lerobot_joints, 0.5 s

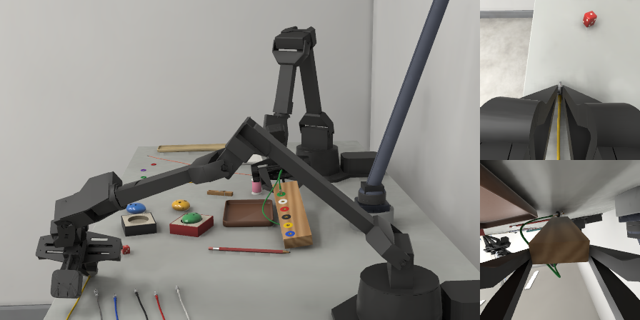R joints 52 16 149 138 68 -162, 190 -98 75, -2 98 -17, -99 1 14, 60. L joints 10 51 58 40 69 82, 602 247 11, -1 -61 -80, -100 7 -4, 6. Camera 333 1450 527, -2 -97 -24, -100 3 -2
{"right_j1.pos": 52.1, "right_j2.pos": 15.8, "right_j3.pos": 149.0, "right_j4.pos": 138.4, "right_j5.pos": 68.3, "right_j6.pos": -161.9, "right_grip.pos": 91, "left_j1.pos": 10.4, "left_j2.pos": 50.8, "left_j3.pos": 58.4, "left_j4.pos": 39.8, "left_j5.pos": 69.4, "left_j6.pos": 81.8, "left_grip.pos": 9}

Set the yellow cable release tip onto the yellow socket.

{"right_j1.pos": 52.1, "right_j2.pos": 15.8, "right_j3.pos": 149.0, "right_j4.pos": 138.4, "right_j5.pos": 68.3, "right_j6.pos": -161.9, "right_grip.pos": 84, "left_j1.pos": 9.6, "left_j2.pos": 48.4, "left_j3.pos": 56.7, "left_j4.pos": 38.8, "left_j5.pos": 73.7, "left_j6.pos": 84.3, "left_grip.pos": 2}
